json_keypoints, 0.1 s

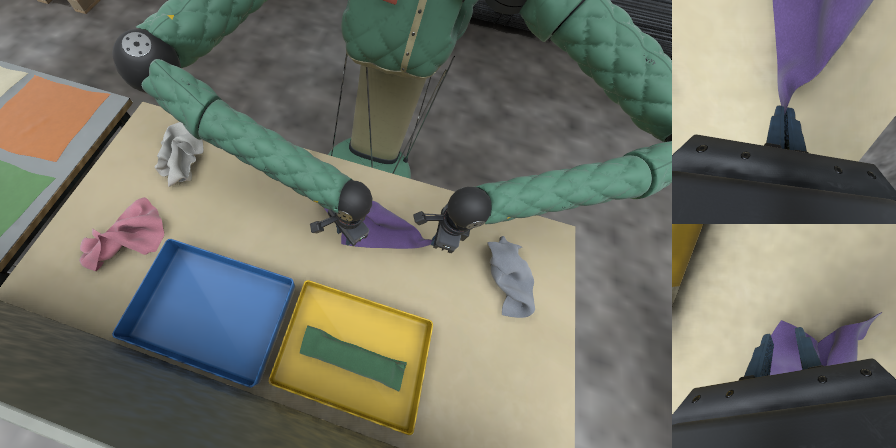R 678 39 50, 0 -1 -100, -59 -81 0, 32. L 617 283 64, 0 0 -100, -100 1 0, 2. Base. Camera 988 84 847, -39 -9 -92, -31 95 4
{"right": {"points": [677.5, 39.8, 169.8, 693.3, 59.7, 49.7, 662.9, 17.6, 49.9]}, "left": {"points": [617.0, 282.6, 184.2, 605.8, 282.9, 64.2, 628.2, 282.7, 64.2]}, "base": [0.0, 0.0, 0.000]}

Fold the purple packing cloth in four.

{"right": {"points": [677.0, 43.2, 152.3, 692.7, 63.1, 32.2, 662.3, 21.0, 32.5]}, "left": {"points": [617.2, 282.5, 184.1, 607.0, 282.9, 64.1, 627.0, 282.7, 64.1]}, "base": [0.1, 0.0, 0.000]}
